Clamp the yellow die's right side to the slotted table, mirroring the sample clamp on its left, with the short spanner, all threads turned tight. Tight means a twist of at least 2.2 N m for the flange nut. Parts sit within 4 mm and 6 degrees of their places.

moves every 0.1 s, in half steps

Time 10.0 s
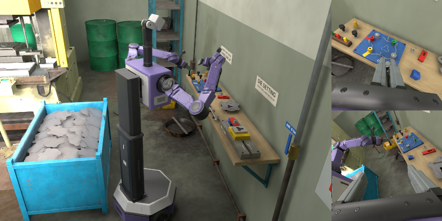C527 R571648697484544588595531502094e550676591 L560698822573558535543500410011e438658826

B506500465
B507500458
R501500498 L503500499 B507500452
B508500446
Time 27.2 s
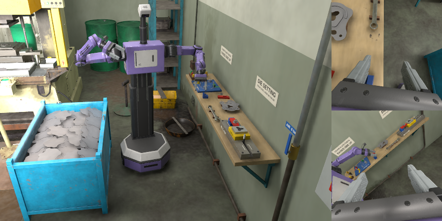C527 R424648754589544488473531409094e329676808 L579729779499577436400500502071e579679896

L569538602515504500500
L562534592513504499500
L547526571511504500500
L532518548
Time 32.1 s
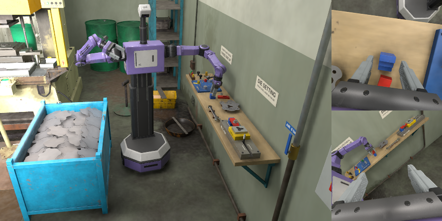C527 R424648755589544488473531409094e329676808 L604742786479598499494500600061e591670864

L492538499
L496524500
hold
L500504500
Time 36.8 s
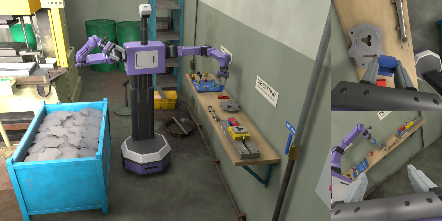C527 R425647746589544487472531409094e331676800 L614711749494598480403500526036e593663840

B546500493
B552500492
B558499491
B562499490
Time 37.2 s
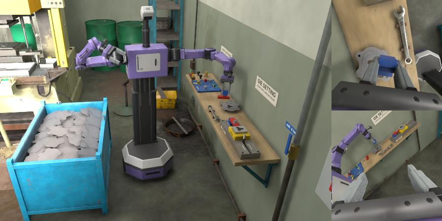C527 R428647726589544485470531410094e336676782 L617711724494598480404500528036e598663815

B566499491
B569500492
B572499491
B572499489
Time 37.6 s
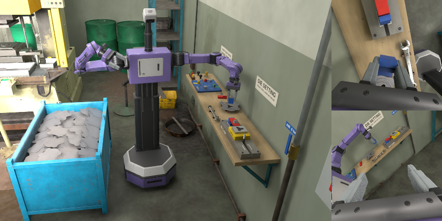C527 R432647698588544483467531411094e341675757 L621711691493598480405500531036e605663783

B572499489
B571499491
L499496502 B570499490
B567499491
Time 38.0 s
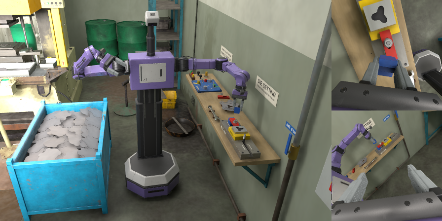C527 R435648669588544480464531412094e346675731 L623712655493598481406500534036e610663748

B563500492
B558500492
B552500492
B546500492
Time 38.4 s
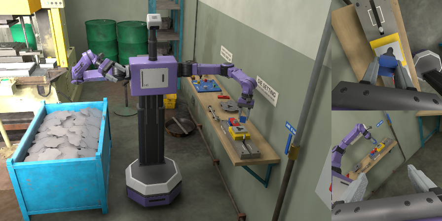C527 R437648644587544478462531413094e349675710 L625712627492598481407499536036e614663720

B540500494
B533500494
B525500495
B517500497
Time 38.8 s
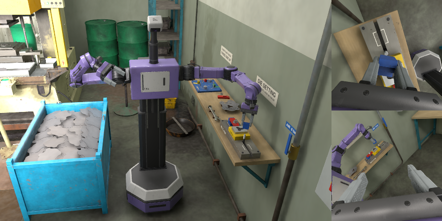C527 R438648630587544477461531413094e351675697 L626712610492598481407499538036e616663704

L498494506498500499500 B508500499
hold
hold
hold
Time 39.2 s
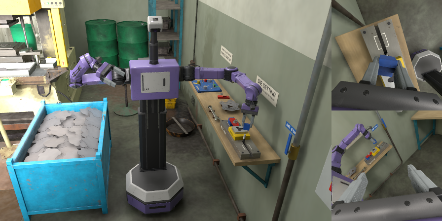C527 R438647629587544476461531413094e351675695 L626711608492598481408500538036e616663701

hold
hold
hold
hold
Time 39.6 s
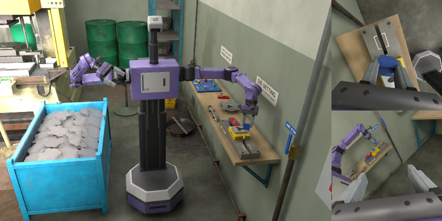C527 R438648629587544476461531413094e351676695 L626712608492598481408500538036e616663702

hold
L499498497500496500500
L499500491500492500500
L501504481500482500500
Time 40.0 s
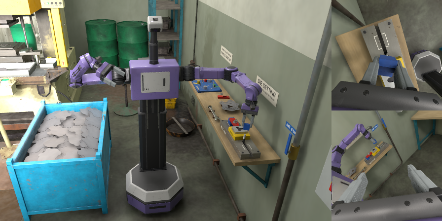C527 R438647629587544476461531413094e351675695 L626712608492598480407500537036e616663701

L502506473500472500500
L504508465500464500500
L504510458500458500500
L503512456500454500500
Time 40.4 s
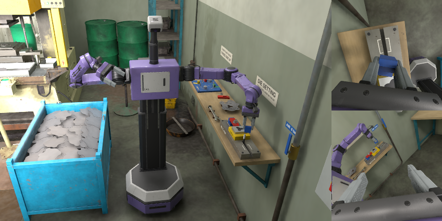C527 R438647629587544476461531413094e351675695 L626713602496598480402500519036e615663696

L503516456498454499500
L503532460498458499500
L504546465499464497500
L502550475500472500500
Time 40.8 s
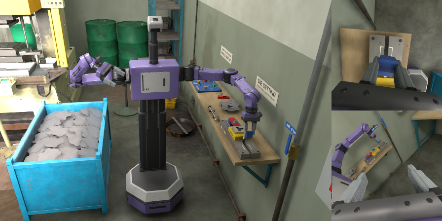C527 R438648629587544476461531413094e351676695 L627718595501598479400500495036e612663690

L500542485500482500500
L500526494
hold
hold
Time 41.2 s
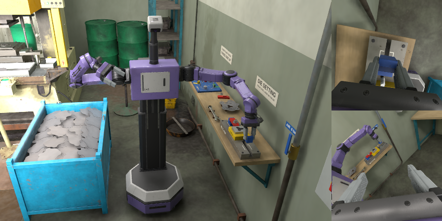C527 R438648629587544476461531413094e351675695 L627724593502598479401500487036e611665687

hold
hold
hold
L500502500
L500510500
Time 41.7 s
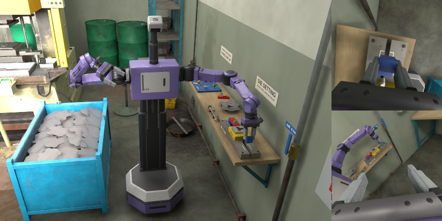C527 R438648629587544476461531413094e351675695 L627725593502598479401500487036e611665687

L498524499
L498536499
L498544499
L498546499
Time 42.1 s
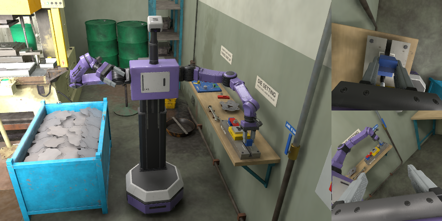C527 R438648629587544476461531413094e351675695 L627731593502598479401500487036e611667687

L500538500
L500526500
hold
L497506501500500500518
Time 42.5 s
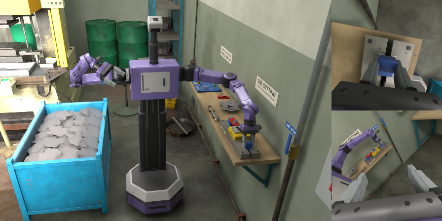C527 R438648629587544476461531413094e351675695 L627736593502598479401500487036e611669686

hold
hold
hold
hold
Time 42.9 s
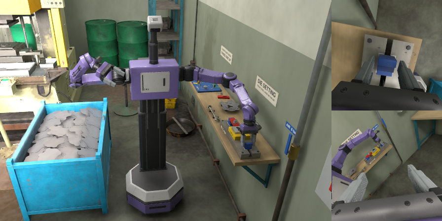C527 R438648629587544476461531413094e351675695 L627736593503598479401500487054e611669686

hold
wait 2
L500486500
L500472500
L501446503499498497500
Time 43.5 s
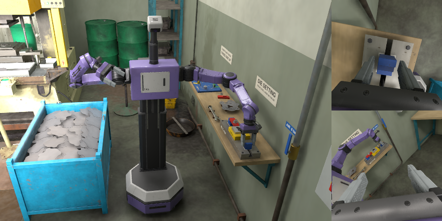C527 R438648629587544476461531413094e351676695 L627734593502598479401500487054e611668686

L501424509496494498506
L504408528490484498500
L505404545484474496500
L508424559481466494500
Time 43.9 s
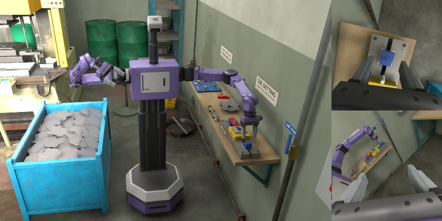C527 R438648629587544476461531413094e351675695 L627721596506597475402501480060e614664693

L507452568479462494500
L508474570477460493500
L508484570476458490500
L510486571476458490500
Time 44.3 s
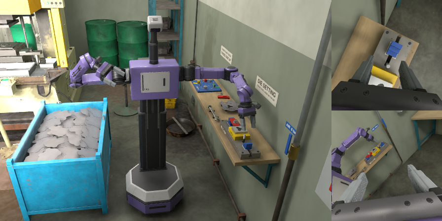C527 R438648629587544476461531413094e351675695 L629715607517592466409501459060e618666710

L510486571477458488500
L509486573477460486500
L509488573480460485500
L511488574481458484500
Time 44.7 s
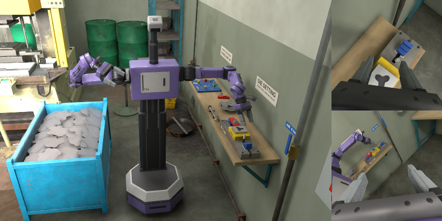C527 R438647629587544476461531413094e351675695 L630712619532586459421501439060e618670725

L512488572481458484500
L511486569483460482500e490510563
L508488564485464483500
L507490551490472487500
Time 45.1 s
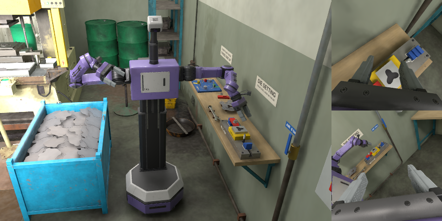C527 R438647629587544476461531413094e351675695 L632710631549578460437500423060e616672736

L507494535493482491500
L504496521498490495500
hold
hold
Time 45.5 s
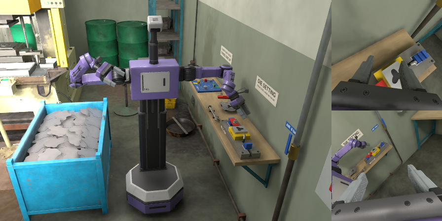C527 R438648629587544476461531413094e351675695 L633709635555574462443500418060e615673739

hold
L498500499500500500500
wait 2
B498500500
B492500502
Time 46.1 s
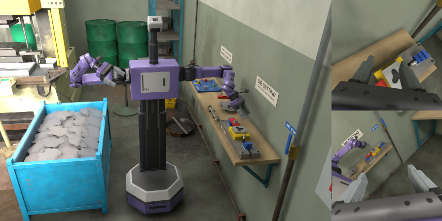C527 R438648629587544476461531413094e351675696 L633709635555574462443501418060e615673739

B482500504
B472500506
B463500508
B456500510
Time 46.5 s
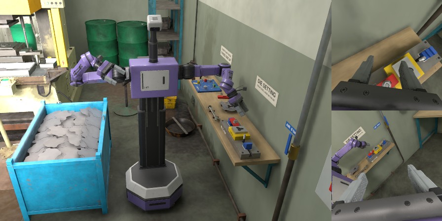C527 R438648639587544478462531413094e350675705 L632710648556574463445501417060e613673752

B449499512
B442499514
B437499514
B434499513
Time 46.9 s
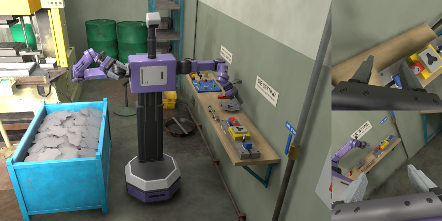C527 R437648661588544481465531412094e347675723 L632710678557574466448501415060e608673781

B431499514
B430499514
B430499515
B432499515
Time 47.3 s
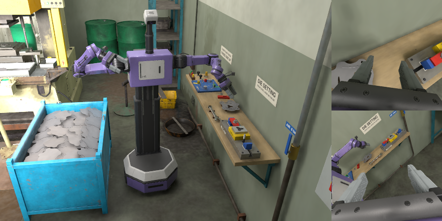C527 R435647689589544485469531410094e343675747 L629709714559574468452500412060e601673816

B434499514
B438499512
B444499512
B451499510
